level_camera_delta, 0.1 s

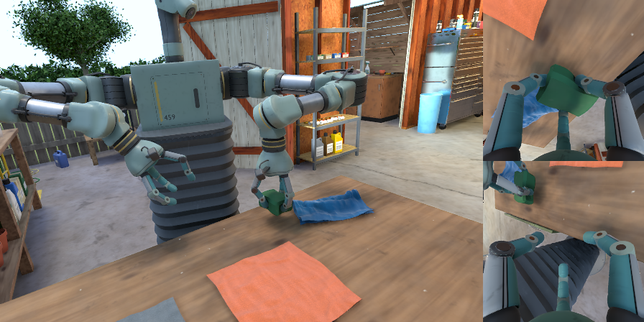R -185 288 661, 58 80 12, -79 60 -16, 70, tips 0 -43 147, 38 22 147, -37 21 147. L 67 359 684, 0 100 0, -100 1 -3, 44, tips 0 29 147, 26 -15 147, -26 -15 147. Camera 428, -2 33 95, 100 8 0

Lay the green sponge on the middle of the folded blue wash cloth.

R500500500500500500500t500501500i500500500m500500500 L563484516500500500485t500497499i498501499m502501499
